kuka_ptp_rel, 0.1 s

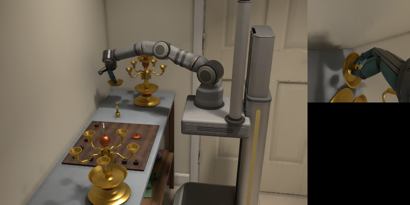R joints 22 66 21 43 -64 68 60, 611 -253 128, -28 -17 -94, 51 -86 0, 13, tips 13 25 104, 20 50 105, 6 51 105. Torso joints 490. Base. Camera 25 1581 857, 17 -89 -42, -98 -18 -2

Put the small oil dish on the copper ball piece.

GRIP(0.0)
